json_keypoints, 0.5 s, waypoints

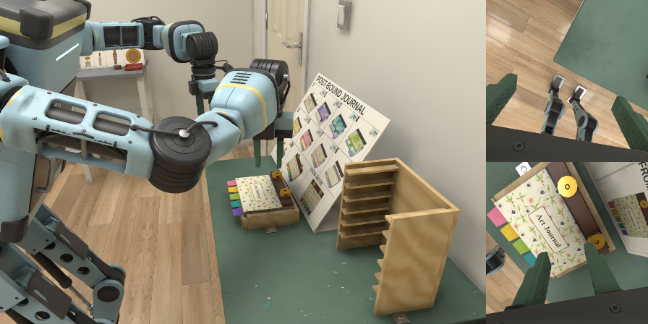R 560 -56 137, 0 0 -100, 95 -31 0, 40. L 434 225 161, 0 0 -100, 27 -96 0, 110. Base. Camera 390 -822 543, 12 88 -46, 99 -16 -3
{"right": {"points": [559.7, -56.5, 256.7, 531.4, -46.9, 136.7, 588.1, -65.3, 136.7]}, "left": {"points": [434.4, 225.1, 280.6, 451.4, 162.3, 160.7, 416.2, 287.4, 160.6]}, "base": [0.0, 0.0, 0.000]}

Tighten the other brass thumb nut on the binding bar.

{"right": {"points": [525.7, -116.6, 286.3, 496.5, -107.0, 166.6, 553.2, -125.5, 166.1]}, "left": {"points": [434.2, 225.0, 280.7, 451.2, 162.3, 160.7, 416.0, 287.4, 160.7]}, "base": [0.0, -0.2, 0.000]}
